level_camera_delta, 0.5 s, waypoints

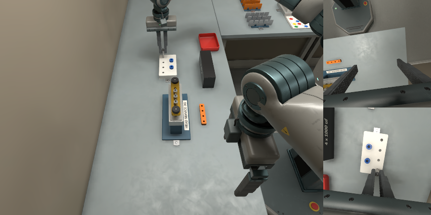R -29 658 855, 0 100 0, -100 0 1, 13. L 145 483 203, 0 100 0, -1 0 -100, 128. Base. Camera 729, -4 79 61, 100 5 0

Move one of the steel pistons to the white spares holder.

R500501500500500500512 L500500500500500500500 B500500500
